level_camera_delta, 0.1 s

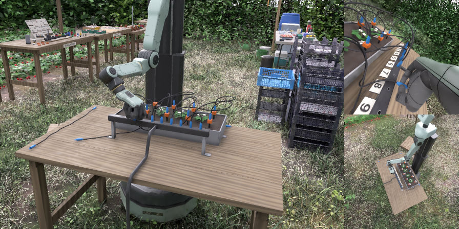R -164 606 1387, 5 100 -2, 92 -5 -38, 0, tips 22 43 128, 25 66 131, 8 54 76, -13 51 68. Base. Camera 1507, 1 38 93, 100 -3 0

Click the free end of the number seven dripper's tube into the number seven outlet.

R500500500500500500501t503521489i505478484m500500500r500500500 B500500500
